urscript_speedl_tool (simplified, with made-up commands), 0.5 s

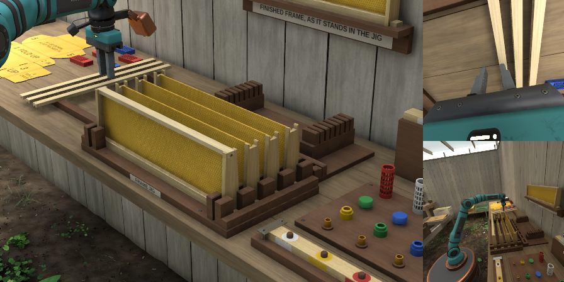R -303 658 1848, 1 100 -1, -67 1 74, 28. Base. Camera 1550, -1 43 90, 100 2 0

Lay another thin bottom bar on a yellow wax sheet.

speedl(in_tool([-0.008, 0.022, 0.022, 0.00, 0.00, 0.02]), a=5)
rq_move(189)
set_base([0.000, 0.000, 0.000])
